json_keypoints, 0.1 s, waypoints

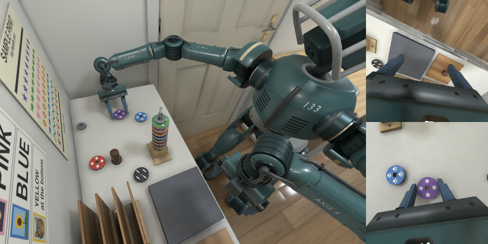R 526 -447 19, 5 55 -83, 99 -11 -1, 52. L 435 84 167, 0 0 -100, 0 100 0, 110. Base. Camera 680 88 637, -46 -44 -77, -79 60 13
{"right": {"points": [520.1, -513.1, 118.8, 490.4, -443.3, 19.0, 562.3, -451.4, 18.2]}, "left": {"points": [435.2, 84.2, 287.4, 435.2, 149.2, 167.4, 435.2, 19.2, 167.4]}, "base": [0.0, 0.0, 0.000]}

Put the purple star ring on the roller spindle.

{"right": {"points": [516.1, -503.1, 159.9, 490.8, -433.8, 60.0, 554.1, -440.9, 59.4]}, "left": {"points": [435.0, 84.2, 287.0, 434.9, 149.1, 167.0, 435.0, 19.1, 167.0]}, "base": [0.0, -0.2, 0.000]}
